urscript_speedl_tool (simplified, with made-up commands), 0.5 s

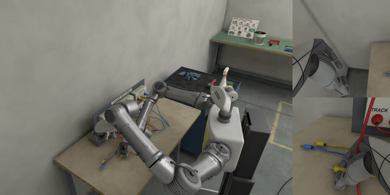R -164 1165 1046, -29 81 -51, -87 0 50, 0, tips 18 39 122, 19 63 124, 7 47 72, -11 45 63. L -184 709 744, -1 98 18, 100 0 5, 10, tips 17 -32 122, 18 -70 124, 7 -47 80, -11 -43 71. Base. Camera 1171, 0 54 84, 100 -1 0

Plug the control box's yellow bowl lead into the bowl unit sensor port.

right: speedl(in_tool([0.079, -0.053, -0.114, -0.18, -0.01, 0.27]), a=5)
right: rq_move(255)
right: set_thumb([0.000, -0.010, 0.003])
right: set_index([0.000, 0.009, 0.006])
right: set_middle([0.000, 0.005, -0.006])
right: set_ring([-0.002, 0.003, -0.004])
left: speedl(in_tool([0.000, 0.000, 0.000, 0.00, 0.00, 0.00]), a=5)
left: rq_move(230)
left: set_thumb([0.000, 0.000, 0.000])
left: set_index([0.000, 0.000, 0.000])
left: set_middle([0.000, 0.000, 0.000])
left: set_ring([0.000, 0.000, 0.000])
set_base([0.000, 0.000, 0.000])
